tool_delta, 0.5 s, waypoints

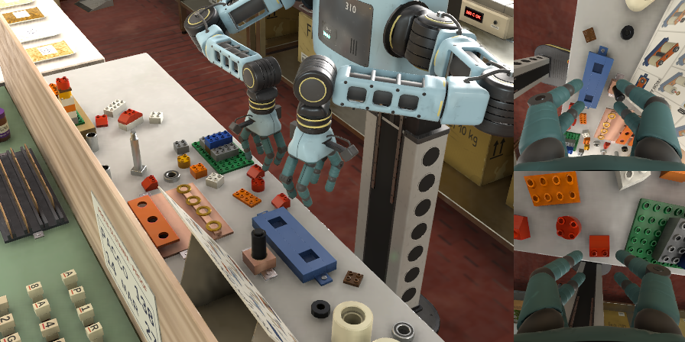R -2 856 1292, 0 100 0, -64 0 77, 44, tips 18 -30 131, 19 30 131, -19 30 131, -19 -30 131. L 86 705 959, 0 100 0, -70 0 -72, 44, tips 19 30 131, 19 -30 131, -19 -30 131, -19 30 131. Base. Camera 899, -1 57 82, 100 2 0

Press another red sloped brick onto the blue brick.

R500500520500500500469t500514500i500487500m500487500r500513500 L500502500500501488500t500500500i500500500m500500500r500500500 B500500500
